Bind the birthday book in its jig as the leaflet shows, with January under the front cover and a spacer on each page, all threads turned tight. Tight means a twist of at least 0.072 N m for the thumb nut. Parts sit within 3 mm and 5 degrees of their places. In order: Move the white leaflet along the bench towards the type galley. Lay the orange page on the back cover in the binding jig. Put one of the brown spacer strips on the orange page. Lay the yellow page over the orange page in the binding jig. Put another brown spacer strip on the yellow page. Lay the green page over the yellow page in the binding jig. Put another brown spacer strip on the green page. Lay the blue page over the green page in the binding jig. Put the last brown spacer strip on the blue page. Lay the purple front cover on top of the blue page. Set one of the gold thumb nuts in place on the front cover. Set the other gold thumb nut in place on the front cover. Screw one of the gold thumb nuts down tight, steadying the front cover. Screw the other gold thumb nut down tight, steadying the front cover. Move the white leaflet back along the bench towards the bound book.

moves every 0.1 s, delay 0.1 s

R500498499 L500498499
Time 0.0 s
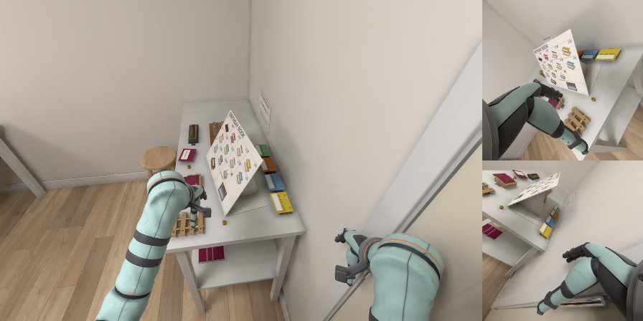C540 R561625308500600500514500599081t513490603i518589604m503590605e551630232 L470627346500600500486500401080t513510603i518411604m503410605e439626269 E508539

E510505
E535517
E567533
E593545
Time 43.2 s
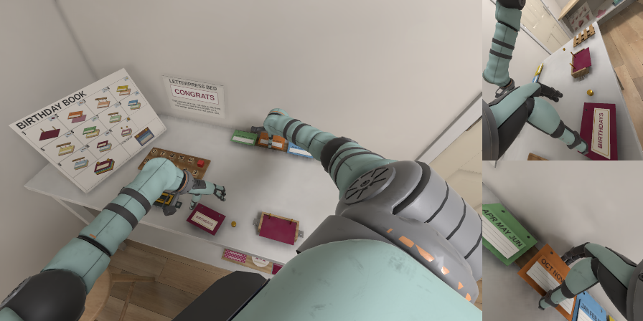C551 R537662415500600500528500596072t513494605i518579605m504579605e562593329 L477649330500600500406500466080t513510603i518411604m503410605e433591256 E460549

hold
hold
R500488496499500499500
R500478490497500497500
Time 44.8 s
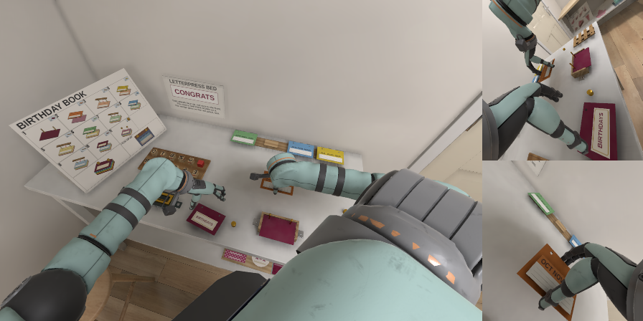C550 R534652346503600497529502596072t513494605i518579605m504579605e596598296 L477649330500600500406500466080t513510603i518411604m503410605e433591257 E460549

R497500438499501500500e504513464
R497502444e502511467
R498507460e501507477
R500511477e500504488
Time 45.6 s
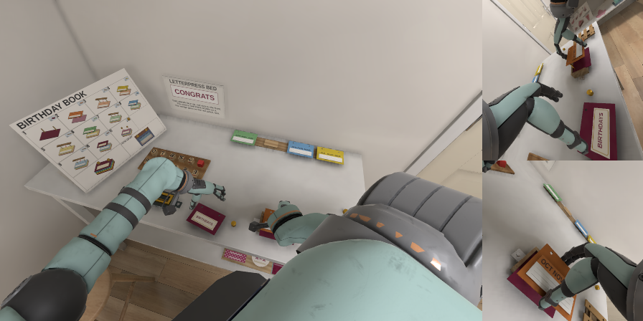C550 R533656318503600496529503596072t513494605i518579605m504579605e598603282 L477649331500600500406500466080t513510603i518411604m503410605e434591257 E460549

hold
R499500499
R498502499499500499500
R499502499
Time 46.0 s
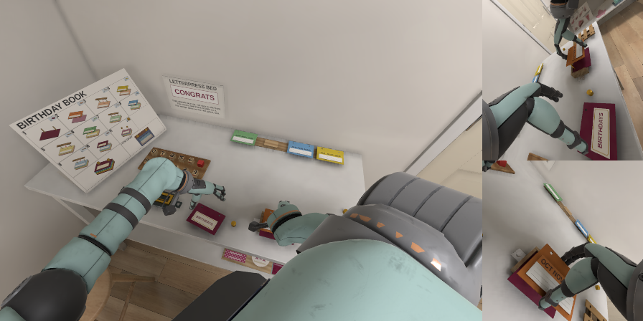C550 R533657318504600496529503595072t513494605i518579605m504579605e597604282 L477649331500600500406500466080t513510603i518411604m503410605e434591257 E460549

R499502499
R500503499
R500503499
hold
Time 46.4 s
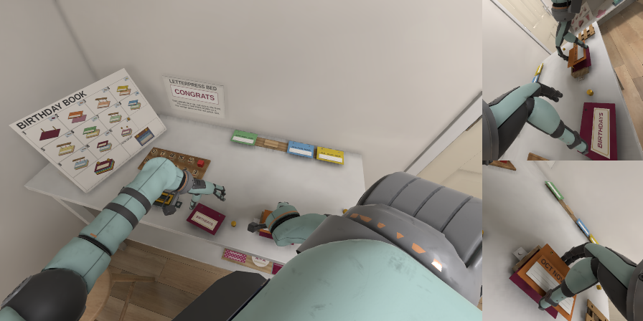C550 R533659318504600495529503595072t513494605i518579605m504579605e597604282 L477649331500600500406500466080t513510603i518411604m503410605e434591257 E460549

hold
hold
R500502499
R500506498
R500507498
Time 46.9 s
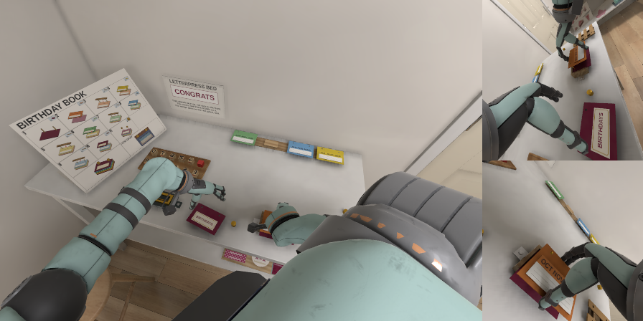C550 R533660318504600495529503595072t513494605i518579605m504579605e597604282 L477649331500600500406500466080t513510603i518411604m503410605e434591257 E460549

R500507498
R499505498
R499504498t500503500m500499500
Rt500501500i500499500
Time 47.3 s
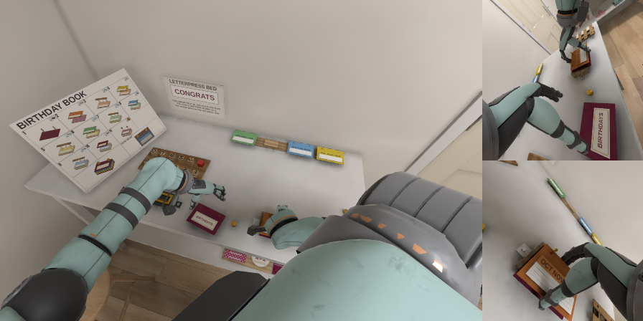C550 R533664318504600495529503595072t513494605i518579605m504579605e596605282 L477649331500600500406500466080t513510603i518411604m503410605e434591257 E460549

Rt500499500i500501500m500501500
Rt500499500i500502500m500502500
Rt500499500i500503500m500503500
Rt500498499i500504500m500505500
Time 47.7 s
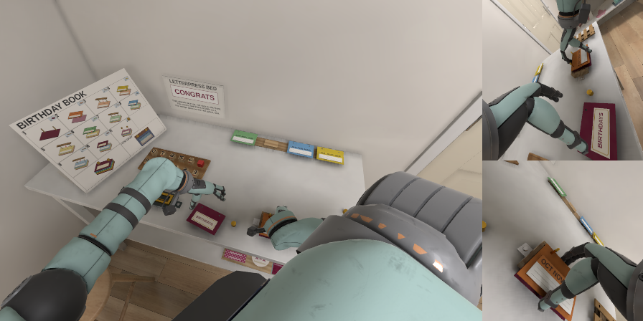C550 R533664317504600495529503595075t513493604i518580605m504580605e596605282 L477649331500600500406500466080t513510603i518411604m503410605e434591257 E460549

Rt500497499i500509499m500509500
Ri500507499
hold
hold
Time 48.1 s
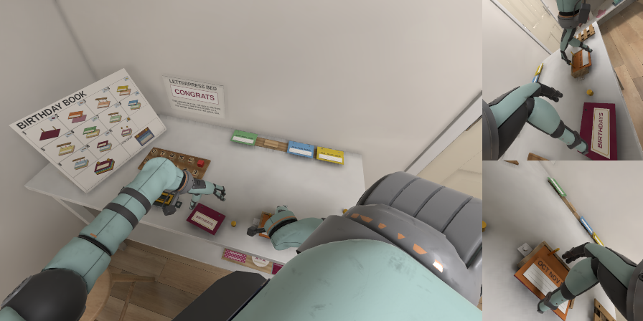C550 R533664317504600495529503595081t513490603i518589604m504589606e596605282 L477649331500600500406500466080t513510603i518411604m503410605e434591257 E460549

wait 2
R500497499
R500489499e503496503
R502479498
R513474495
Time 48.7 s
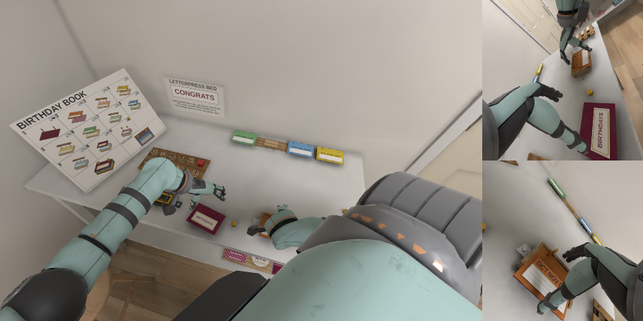C550 R533661318504600495529503596081t513490603i518589604m504590605e597604282 L477649331500600500406500466080t513510603i518411604m503410605e434591257 E460549

R526474491501499500500
R541483486502499501500e539450498
R553494482503500503500t500507501i500494501m500497500e541432501
R558498482503500503500t500512501i500488501m500492500e533426503
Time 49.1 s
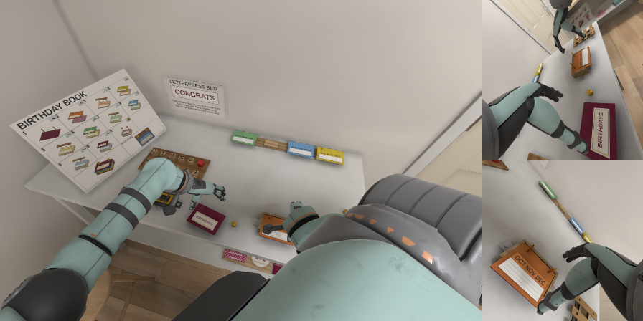C550 R547653313502600497529502596081t513490603i518589604m504590605e612583281 L477649331500600500406500466080t513510603i518411604m503410605e434591257 E460549

R559498484502499501500t500515501i500485501m500488500e522429504
R559499488t500513500i500488500m500488500e512435509
R556500495t500512500i500488500m500488500e503445514
R546507508t500513500i500488500m500488500e498468514
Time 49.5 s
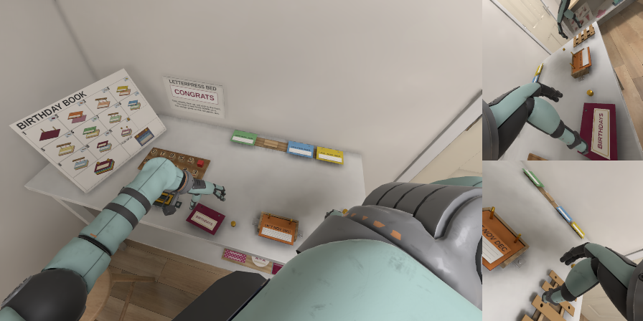C550 R573653308500600500528501596057t513506605i518573605m504577605e618554285 L477649331500600500406500466080t513510603i518411604m503410605e433591257 E460549

R533515518t500515500i500488500m500488500e497490512
R518518515i500489500m500488500e499508503
R506517506t500504500i500495500m500488500e502516496
R501510500501500500500t500503500i500496500m500495500e499513496
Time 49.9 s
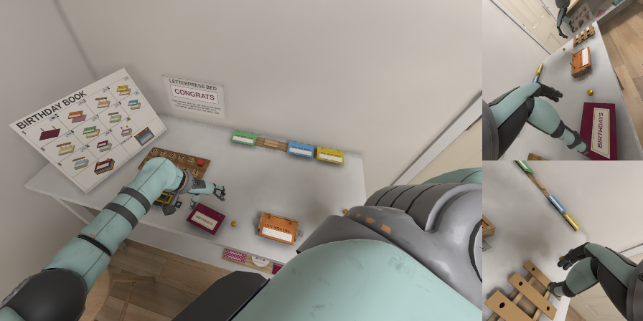C550 R585660313500600499528501596028t513520605i518559605m504563606e618554286 L477649330500600500406500466080t513510603i518411604m503410605e433591257 E460549

R499502498t500499500i500499500m500499500
Rt500504499i500496499m500500499
Rt500501500i500499500m500498500
R500500499t500503499i500498499m500498499
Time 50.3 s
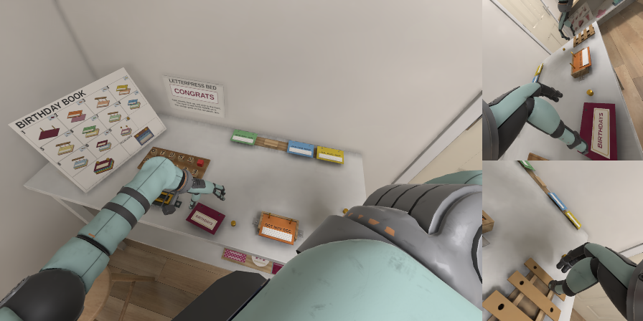C550 R585661313500600500528500596023t513522604i518556605m504559605e618555286 L477648330500600500406500466080t513510603i518411604m503410605e433591257 E460549

R499505499t500504499i500498499m500498499
R498510499t500499500i500501500m500499500
R498512499t500499501
R499512499
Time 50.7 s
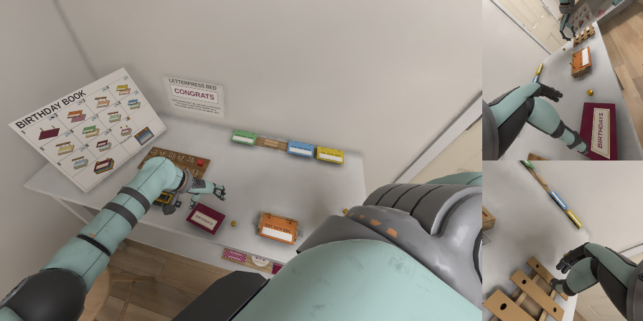C550 R585665313500600500528500596020t513524604i518555605m504557605e618560284 L477648330500600500406500466080t513510603i518411604m503410605e433591257 E460549

R499509499
R499506499
R499503499
R500500499
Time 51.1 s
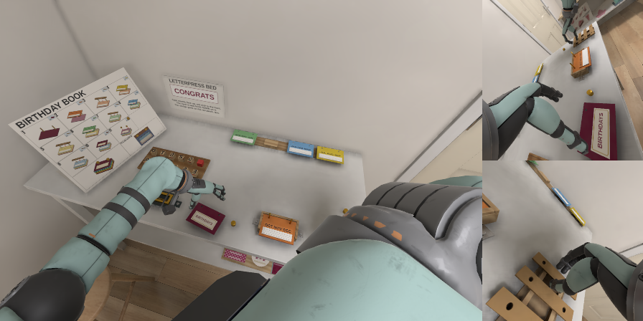C550 R584669313500600500528500596022t513522605i518557605m504557605e618564283 L477648330500600500406500466080t513510603i518411604m503410605e433591257 E460549

hold
Rt500504500i500498500m500497500
Rt500506500i500496500m500495500
hold
